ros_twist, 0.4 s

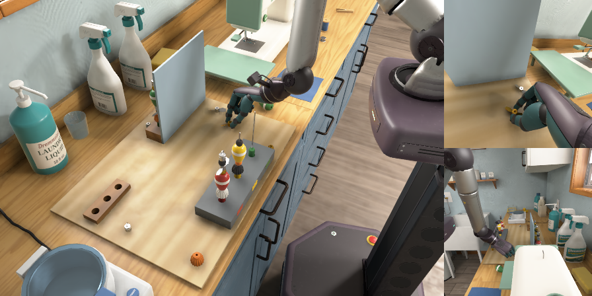R 488 -37 904, 38 32 -87, 64 -77 0, 2, tips 15 34 125, 16 59 127, 6 44 74, -10 40 66, -22 39 59. Base. Camera 338 780 1608, 15 -70 -70, -98 -22 0

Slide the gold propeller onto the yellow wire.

twist: {linear: {x: 0.001, y: 0.005, z: 0.017}, angular: {x: 0.00, y: 0.00, z: 0.02}}
gripper: {position: 0.000}
thumb: {thumb_x: 0.000, thumb_y: 0.000, thumb_z: -0.004}
index: {index_x: 0.001, index_y: 0.000, index_z: -0.005}
middle: {middle_x: 0.000, middle_y: 0.000, middle_z: -0.008}
ring: {ring_x: 0.000, ring_y: 0.000, ring_z: -0.006}
little: {little_x: 0.002, little_y: 0.000, little_z: -0.009}
cmd_vel: {linear: {x: 0.000, y: 0.000}, angular: {z: 0.000}}
